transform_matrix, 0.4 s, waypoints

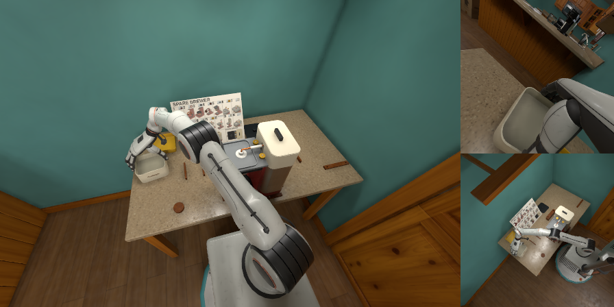R 668 433 68, 0 -1 -100, -18 98 -1, 136, tips 23 -18 173, 30 156 173, 6 154 176, -18 154 171, -39 144 147. Base. Camera 17 140 827, 62 -15 -77, -24 -97 0
matrix: -0.984 -0.180 -0.002 0.668 -0.180 0.984 -0.006 0.433 0.003 -0.006 -1.000 0.068; gripper: 0.136; thumb: 0.023 -0.018 0.173; index: 0.030 0.156 0.173; middle: 0.006 0.154 0.176; ring: -0.018 0.154 0.171; little: -0.039 0.144 0.147
base: 0.000 0.000 0.000

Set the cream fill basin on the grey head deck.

matrix: -0.984 -0.180 -0.004 0.668 -0.180 0.984 0.002 0.433 0.004 0.002 -1.000 0.099; thumb: 0.018 0.000 0.176; index: 0.029 0.141 0.177; middle: 0.006 0.143 0.177; ring: -0.017 0.146 0.173; little: -0.040 0.147 0.147
